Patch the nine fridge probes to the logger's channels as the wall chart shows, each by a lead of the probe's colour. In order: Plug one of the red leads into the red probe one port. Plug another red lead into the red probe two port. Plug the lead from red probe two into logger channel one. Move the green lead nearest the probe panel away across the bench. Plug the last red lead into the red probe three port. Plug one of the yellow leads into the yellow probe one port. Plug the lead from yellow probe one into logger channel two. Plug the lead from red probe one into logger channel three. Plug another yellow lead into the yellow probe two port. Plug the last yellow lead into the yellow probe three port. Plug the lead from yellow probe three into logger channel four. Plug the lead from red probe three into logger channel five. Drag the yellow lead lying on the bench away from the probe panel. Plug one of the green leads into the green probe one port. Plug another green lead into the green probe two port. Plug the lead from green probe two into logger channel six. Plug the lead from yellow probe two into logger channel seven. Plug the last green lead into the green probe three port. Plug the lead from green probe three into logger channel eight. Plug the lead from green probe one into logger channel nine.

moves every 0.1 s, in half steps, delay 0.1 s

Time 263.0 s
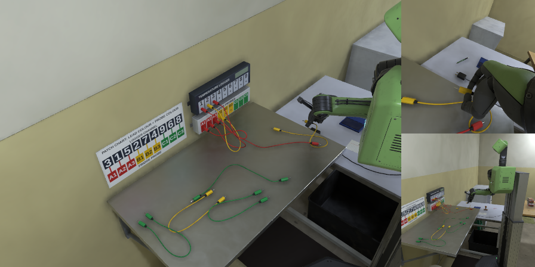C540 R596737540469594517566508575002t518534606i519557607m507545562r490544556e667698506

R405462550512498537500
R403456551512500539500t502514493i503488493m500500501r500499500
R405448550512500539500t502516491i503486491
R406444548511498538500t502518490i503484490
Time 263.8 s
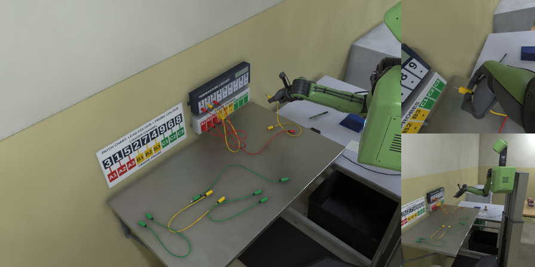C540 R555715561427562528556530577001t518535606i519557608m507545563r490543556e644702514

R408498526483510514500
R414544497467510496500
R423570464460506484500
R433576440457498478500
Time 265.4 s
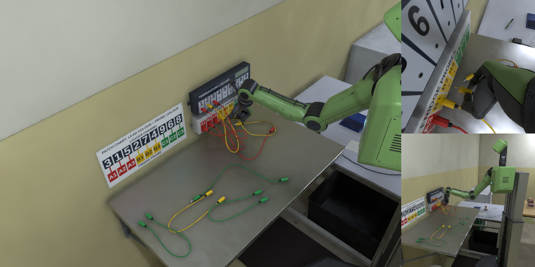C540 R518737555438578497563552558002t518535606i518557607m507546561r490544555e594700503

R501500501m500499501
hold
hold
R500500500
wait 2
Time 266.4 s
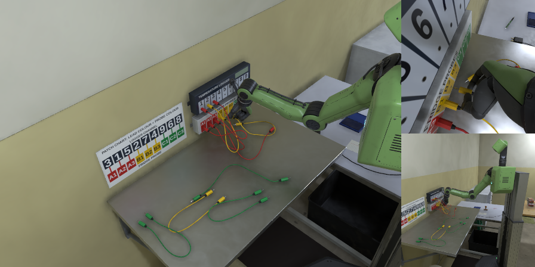C540 R516738556437578499564553556001t518535606i518557608m507545562r490544555e593699504

R494500506
R496500504
R497500503
R497500503
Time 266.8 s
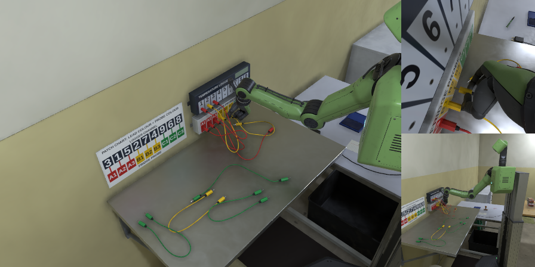C540 R516738557437578499564553556001t518535606i518557608m507545562r490544555e592698504

hold
hold
hold
R494498506
R489498511
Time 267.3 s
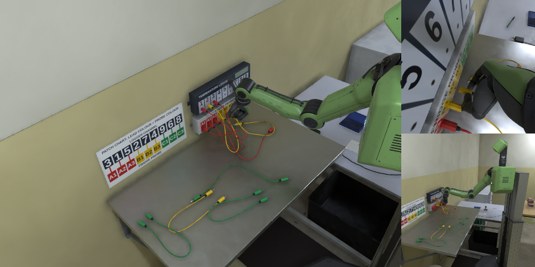C540 R515738558437577499564553556001t518535606i518557608m507545562r490544555e591697505

R487498513t502512494i502489494m500500501r500499501
R486498512t503514492i503487492
R486498512t503517491i503485490
R485498513500500503500t504519489i504483488
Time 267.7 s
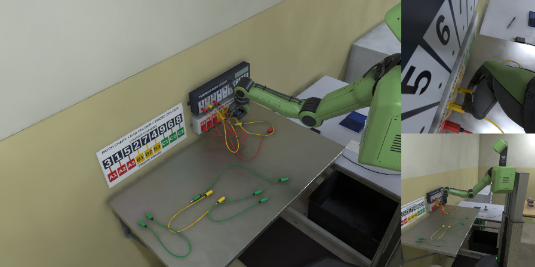C540 R514737559437578498564553556001t517535606i518557607m507545563r490543556e589696506

R485498513t505521488i505481487
R485498513t506522486i505479485
R486498512
hold
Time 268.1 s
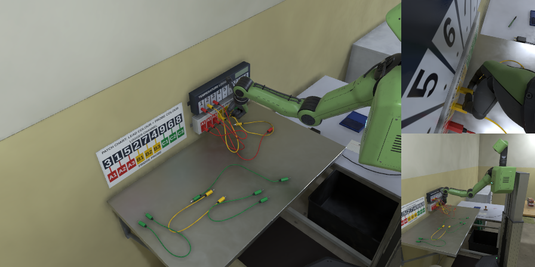C540 R513737560436577498564554555001t516535605i518557607m507545563r490543556e588695506

hold
R496498504
R501500499
R504500499500500500500
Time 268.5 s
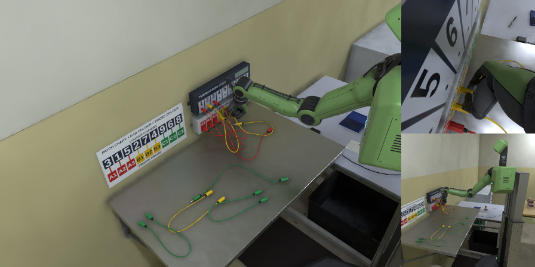C540 R513737560436577499564554556001t517535606i518557607m507545563r490543556e589696506

R504500496t504517490i504483489
R503500497t501506497i501494497
R504500499t499499500i500501500
Rt499498500i500502500
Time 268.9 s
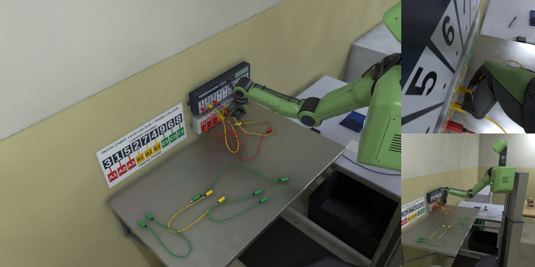C540 R513737560436577499564553556002t518534606i518557608m507545563r490543556e590696505

Rt499497501i500503500
R500502497t499496501i499504500
hold
Rt500498499
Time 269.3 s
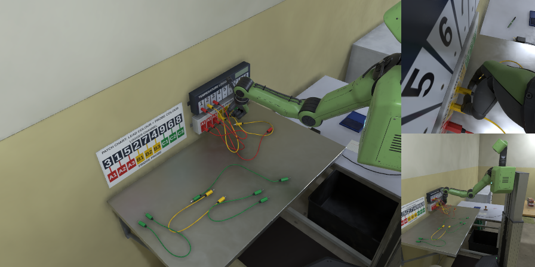C540 R514738559436577499564553555008t517530607i518562608m507545563r490543556e590696505

Rt500500499i500502500m500499505r500498504
Rm500499506r500499505
Rm500500506r500499505
Rm499500506r500499506
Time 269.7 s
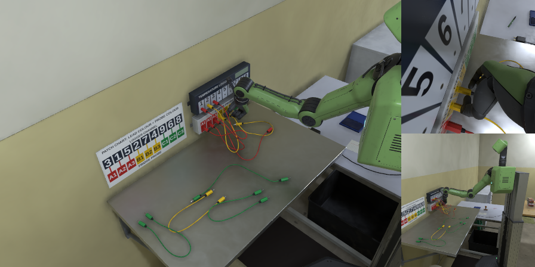C540 R514738559436577499564553555009t517530606i518564608m507544568r490542560e590696505

Rm499500505
R503498500r500499504
R513488498501500499500m500500502
R524478495503500497500
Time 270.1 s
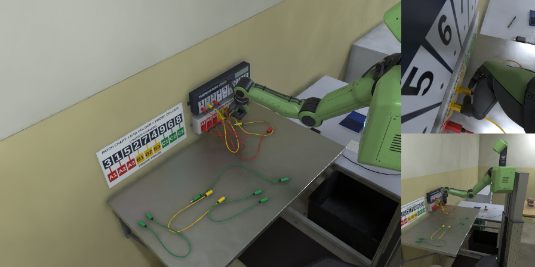C540 R514737559436577499564553556009t517530606i518564608m506544573r490540565e591697505

R534472488503500497500
R542472482504502499500
R561466489510502498500
R579456504520500500500
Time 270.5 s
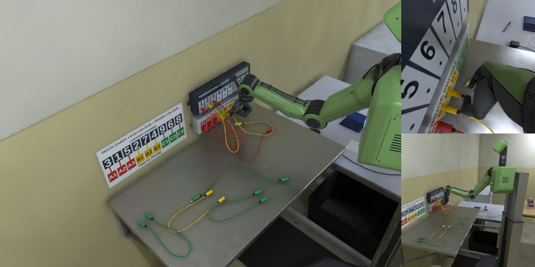C540 R522732557438578502565550557009t517530606i518564608m506544574r490540566e599701505

R587444525528496502500
R587434542535494501500
R580422544541488501500
R574414536544484501500
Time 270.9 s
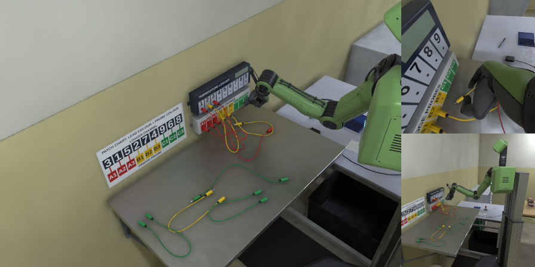C540 R540719564437575517563537568009t517530606i518564608m506544574r490540566e619703512

R565406519547478501500
R555400503548472499500
R544402481547466495500
R532406461542464494500
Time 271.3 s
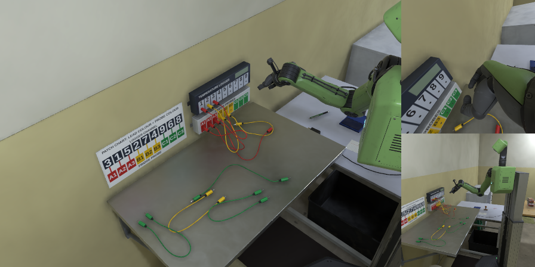C540 R553699567433567530549510587009t517530606i518564608m506544574r490540566e641695522

R520420445538462492500
R512434439532464492500
R508454443524470493500
R504470456515478496500
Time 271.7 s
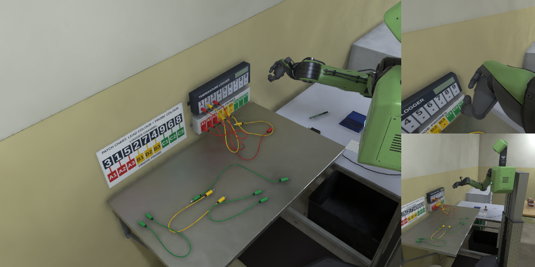C540 R557682556428563529524484596009t517530606i518564608m506544574r490540566e655681530

R501488476508488497500
R497498492
hold
hold
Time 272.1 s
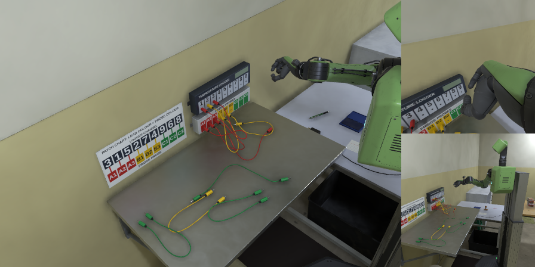C540 R557680551427563527516478596009t517530606i518564608m506544574r490540566e656679531

R500500500
B500500505
R500500500500500500500 B500500515
B500500528
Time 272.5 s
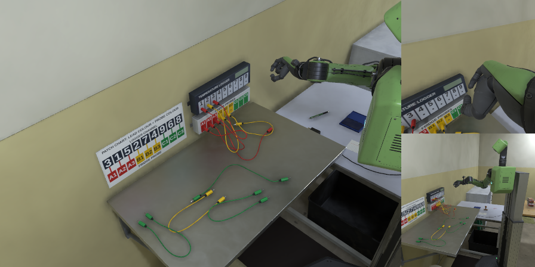C540 R555680550427563525515479597009t517530606i518564608m506544574r490540566e655679531

R496500499 B500500539
B500500549
B500500558
R499500498 B500500566
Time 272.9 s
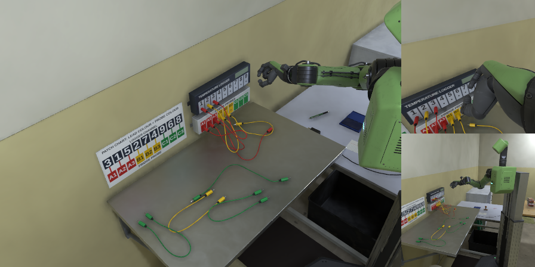C540 R537680539424563515502479598009t517530606i518564608m506544574r490540566e638680533

B500500571
B500500576
B500500580
B500500582
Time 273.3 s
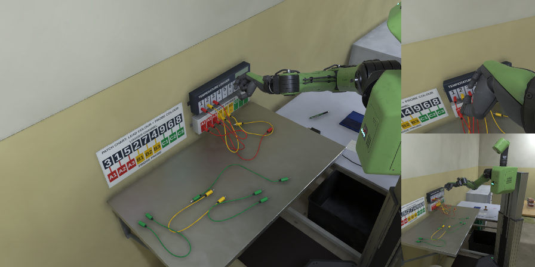C540 R513680516423563498480479596009t517530606i518564608m506544574r490540566e613680532

B500500582
B500500581
B500500577
B500500572
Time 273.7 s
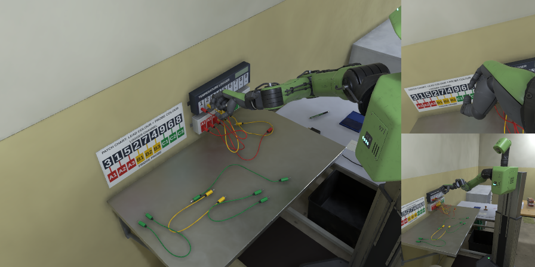C540 R493680486425563480459479588009t517530606i518564608m506544574r490540566e586680525

B500500566
B500500558
B500500549
B500500539
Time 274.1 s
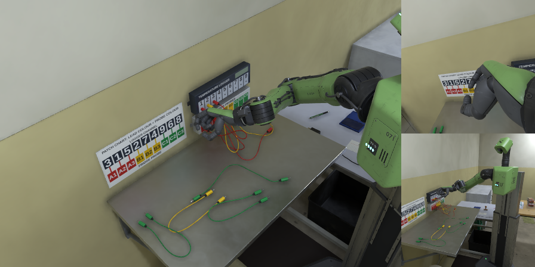C540 R483680461430563468444479580009t517530606i518564608m506544574r490540566e568680516

B500500528
R502500502 B500500517
R502500504
hold
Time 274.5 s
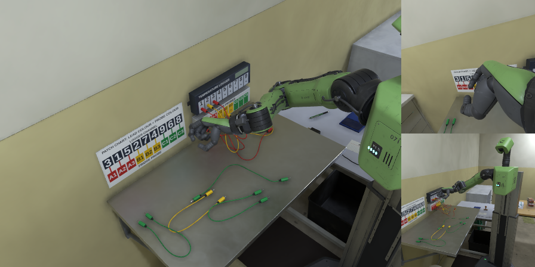C540 R481680453432563464439479576009t517530606i518564608m506544574r490540566e562679513

hold
hold
hold
hold
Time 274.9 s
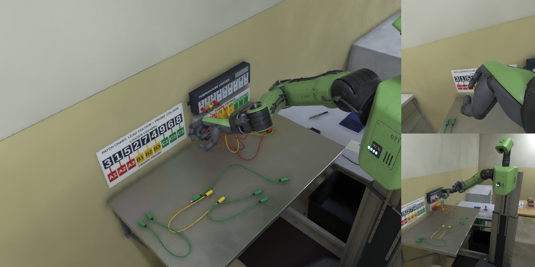C540 R481680453432563464439479577009t517530606i518564608m506544574r490540566e563679513

R500506500e500508500
R500518500e500518500
R500530500e500530500
R500540500e500538500
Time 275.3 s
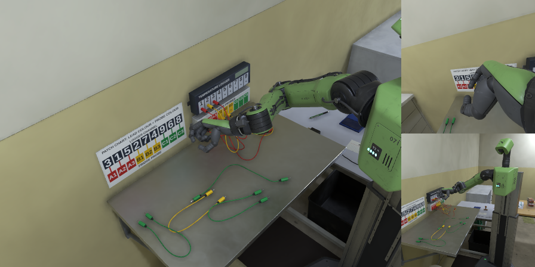C540 R481683453432563464439479577009t517530606i518564608m506544574r490540566e563682513

R500550498e502544500
R500558498e504548502
R502554498e504548500
R500550498e502548498
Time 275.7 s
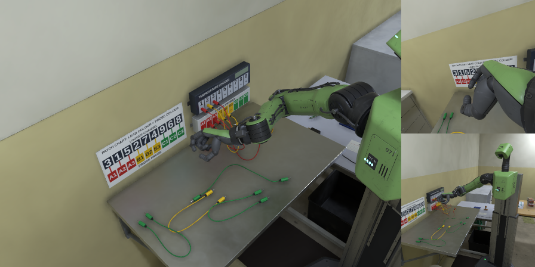C540 R481694453432564463439479576009t517530606i518564608m506544574r490540566e563692514

R500546498e500548498
R500546498e500548498
R500548498e500548498
R500548498e502548498
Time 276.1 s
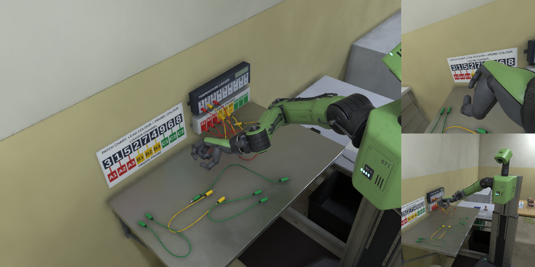C540 R481704453432564463439479576009t517530606i518564608m506544574r490540566e563702513

R502546498e500548500
R502548498e502544502
R500550500e502544502
R500550500e502546500
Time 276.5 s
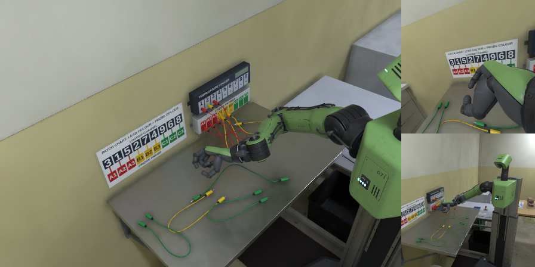C540 R481714453432564463439479576009t517530606i518564608m506544574r490540566e563712514

R500546498e500548498
R500546498e500548498
R500546498e500548498
R500544498e500548498
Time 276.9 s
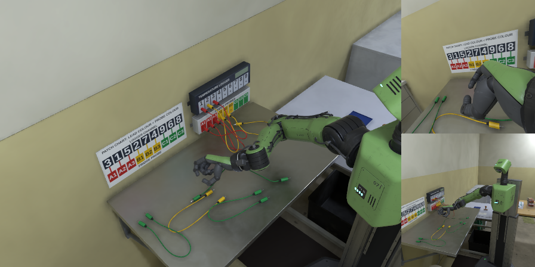C540 R481724453432564463439479576009t517530606i518564608m506544574r490540566e563722513

R500536498e496548496
R502524500e496534498
R502512500e498516500
hold
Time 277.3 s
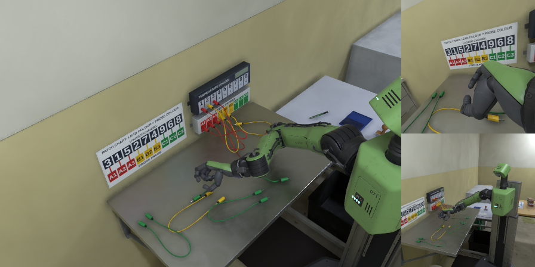C540 R481730453432563464440479577009t517530606i518564608m506544574r490540566e563729513

hold
hold
hold
R488498496506492502500
R478496491514482507500
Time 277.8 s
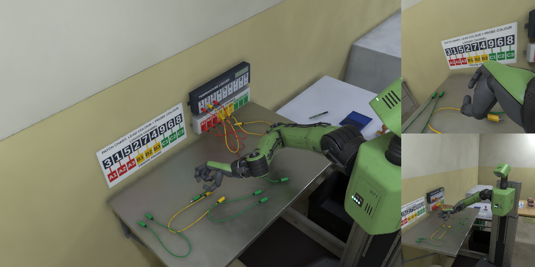C540 R481730453432563464439478576009t517530606i518564608m506544574r490540566e562728513

R469494485520470509500
R465494481526462511500
R465494477530456513500
R469496475530454513500
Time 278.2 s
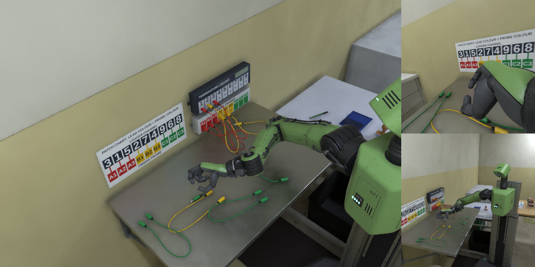C540 R474729449436565459426463556009t517530606i518564608m506544574r490540566e562718519

R475498473530452511500
R481502473530452509500
R487504475530452509500
R493506478530452509500
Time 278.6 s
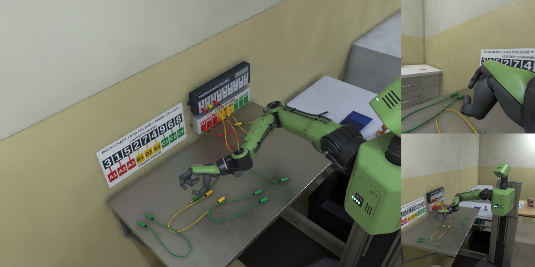C540 R470729444446570453417448519009t517530606i518564608m506544574r490540566e559703523

R499508480528450507500
R505508482528450505500
R511510486528452505500
R514512489528452505500
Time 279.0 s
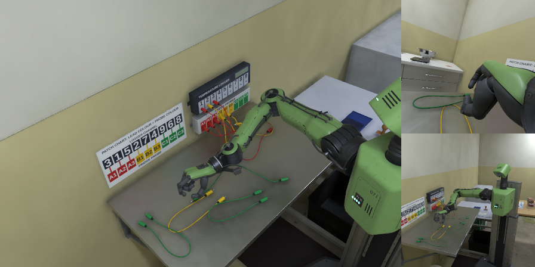C540 R470731440459578452420444478009t517530606i518564608m506544574r490540566e556689523

R518512493528450503500
R520510497528450501500
R522508501528450501500
R526510505528450501500
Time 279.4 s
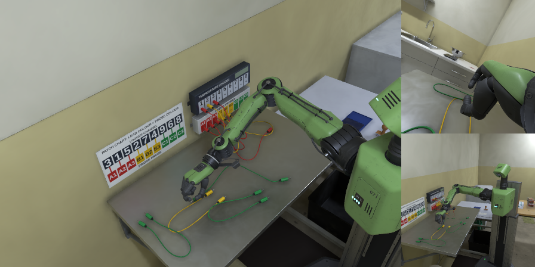C540 R475734439474586456436451441009t517530606i518564608m506544574r490540566e551675520

R528508509528450499500
R526508511526452499500
R526504513526452499500
R523504515528450501500
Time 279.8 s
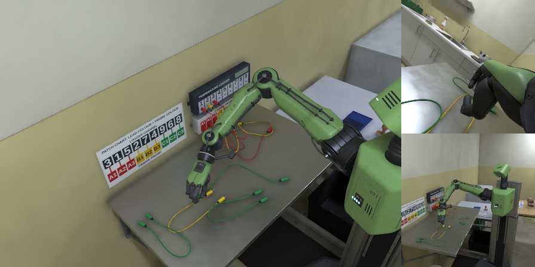C540 R481736442487594467463465414009t517530606i518564608m506544574r490540566e545663513

R521502517528448501500
R519500515526450499500
R515498515526450499500
R512498510524448501500
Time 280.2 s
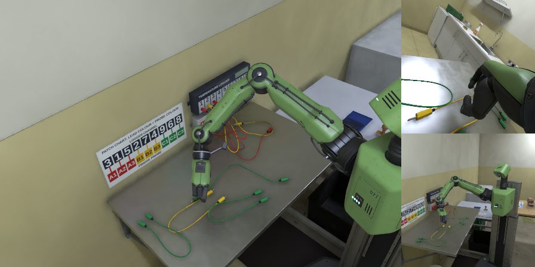C540 R485736446496598483498483402009t517530606i518564608m506544574r490540566e538652501

R510498506524448499500
R510498502522448497500
R508498498520448497500
R508502494516448495500
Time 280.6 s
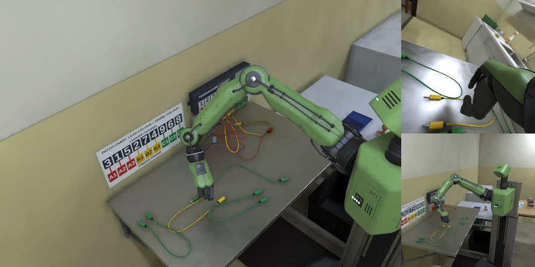C540 R488736448500600498536498407009t517530606i518564608m506544574r490540566e530646485

R510512492514450493500
R512524490510454492500
R512536494506472494500
R510540502502488496500
